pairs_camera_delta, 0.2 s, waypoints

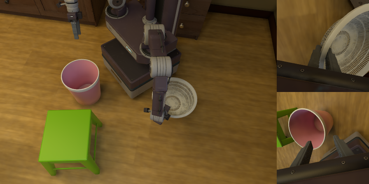R -370 -348 1310, 0 79 61, -3 -61 79, 58. L 160 128 1297, 25 7 97, 46 -89 -6, 15. Camera 1405, 1 -49 -87

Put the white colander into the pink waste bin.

R: position x=+0 y=+0 z=+0 | L: position x=-34 y=-31 z=-12 rotation rx=+0.7 ry=-4.8 rz=-8.2 grip=-15
